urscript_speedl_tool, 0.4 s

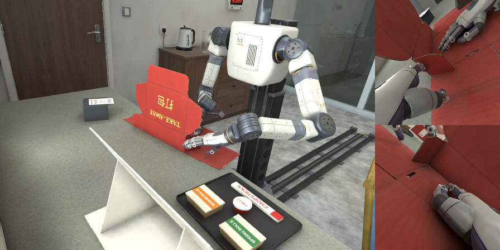R 37 615 1067, -21 93 -29, -55 -36 -75, 42, tips 52 93 68, 31 145 95, 8 155 99, -14 146 96, -40 123 85. L 116 551 860, -15 99 7, 87 16 -47, 67, tips 31 -62 113, 15 -136 102, 1 -152 103, -17 -145 98, -40 -123 85. Base. Camera 1366, 3 44 90, 100 -6 0

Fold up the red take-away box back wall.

speedl(in_tool([0.000, 0.000, 0.000, 0.00, 0.00, 0.00]), a=5) # right
rq_move(184) # right
set_thumb([0.000, 0.000, 0.000]) # right
set_index([-0.025, -0.002, 0.000]) # right
set_middle([-0.032, 0.000, -0.001]) # right
set_ring([-0.024, 0.012, -0.011]) # right
set_little([0.000, 0.000, 0.000]) # right
speedl(in_tool([-0.025, -0.106, 0.042, -0.20, 0.07, 0.53]), a=5) # left
rq_move(58) # left
set_thumb([0.000, 0.000, 0.000]) # left
set_index([-0.006, -0.011, -0.012]) # left
set_middle([0.023, 0.000, -0.003]) # left
set_ring([0.000, 0.000, 0.000]) # left
set_little([0.000, 0.000, 0.000]) # left
set_base([0.000, 0.000, 0.002])
